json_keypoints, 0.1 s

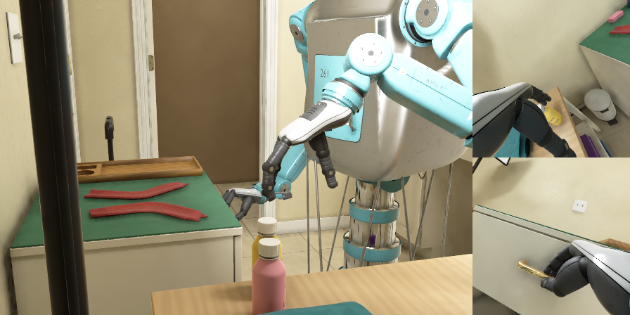R 304 -256 693, 63 40 -67, 76 -13 64, 5, tips 15 35 124, 21 56 125, 4 54 124. L 407 311 963, 0 0 -100, -100 0 0, 96, tips 15 12 123, 21 -106 124, 4 -106 125. Base. Camera 797 955 1185, -38 -89 -23, -92 40 -1
{"right": {"points": [227.7, -304.0, 772.8, 294.1, -254.8, 684.9, 313.0, -258.1, 700.8], "thumb": [15.3, 35.5, 123.9], "index": [20.7, 56.3, 124.6], "middle": [4.3, 54.5, 124.1]}, "left": {"points": [407.8, 311.2, 1083.1, 349.4, 311.2, 963.2, 465.4, 311.2, 962.9], "thumb": [15.1, 12.0, 123.1], "index": [21.2, -105.7, 124.2], "middle": [4.1, -106.2, 125.3]}, "base": [0.0, 0.0, 0.000]}

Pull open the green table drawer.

{"right": {"points": [228.0, -305.2, 774.6, 296.5, -256.4, 688.4, 311.7, -259.1, 701.2], "thumb": [16.5, 52.3, 117.9], "index": [20.3, 47.4, 121.5], "middle": [4.4, 52.6, 123.2]}, "left": {"points": [407.8, 311.2, 1083.0, 349.4, 311.1, 963.2, 465.4, 311.1, 962.8]}}
